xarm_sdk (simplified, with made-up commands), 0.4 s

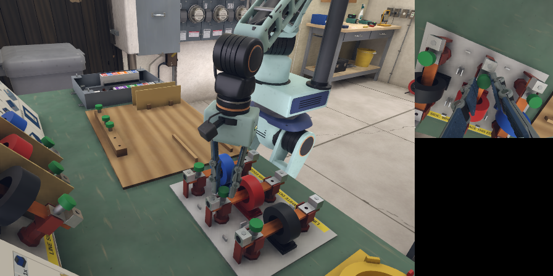R 499 352 104, 0 0 -100, 60 -80 0, 25. Base. Camera 816 727 491, -50 -72 -48, -83 55 5
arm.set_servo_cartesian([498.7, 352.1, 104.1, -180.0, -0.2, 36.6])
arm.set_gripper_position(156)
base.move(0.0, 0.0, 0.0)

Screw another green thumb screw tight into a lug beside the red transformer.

arm.set_servo_cartesian([498.8, 352.1, 104.2, -180.0, -0.2, 37.1])
arm.set_gripper_position(225)
base.move(-0.1, 0.0, 0.0)
